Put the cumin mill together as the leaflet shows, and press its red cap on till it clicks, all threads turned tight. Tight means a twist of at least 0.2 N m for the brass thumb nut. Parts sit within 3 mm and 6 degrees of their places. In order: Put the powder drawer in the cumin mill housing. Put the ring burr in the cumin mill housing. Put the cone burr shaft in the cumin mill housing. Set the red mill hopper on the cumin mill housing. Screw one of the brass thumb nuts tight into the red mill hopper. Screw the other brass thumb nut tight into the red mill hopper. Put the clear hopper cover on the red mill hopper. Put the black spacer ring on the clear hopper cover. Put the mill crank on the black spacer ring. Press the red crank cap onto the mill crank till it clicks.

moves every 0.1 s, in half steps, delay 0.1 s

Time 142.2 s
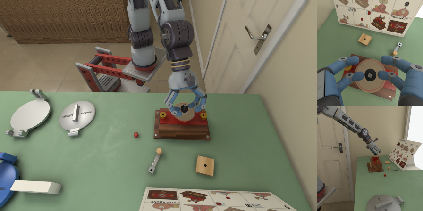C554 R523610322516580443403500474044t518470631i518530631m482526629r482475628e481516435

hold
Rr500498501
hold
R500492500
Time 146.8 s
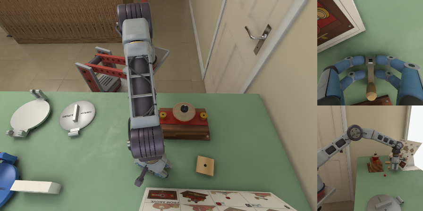C554 R492649286500600500409500541017t518484631i518516631m482515631r482484630e480558375

Rt500504497i500491495m500492495r500508495
Rt500510492i500483488m500485489r500515489
Rt500514491i500479486m500481487r500519487
Ri500480487
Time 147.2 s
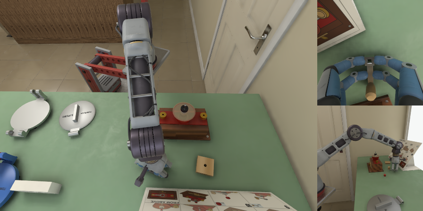C554 R492649286500600500409500541015t518484629i518515629m482513628r482487628e480558375

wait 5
R500498500
R500488500
R500478500
R499470498
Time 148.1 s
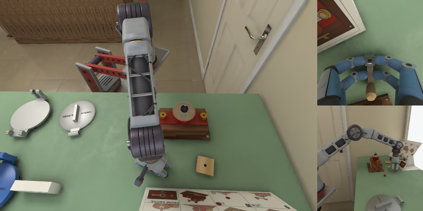C554 R492647286500600500409500541015t518484629i518515629m482513628r482487628e480557376

R500472500
R500482500
R500494500
hold
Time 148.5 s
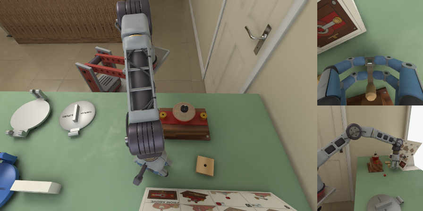C554 R492643286500600500409500541015t518484629i518515629m482513628r482487628e480556377

hold
R501474504500490500500
R506448510500474500500
R511428522500450500500
R517426533502428499500
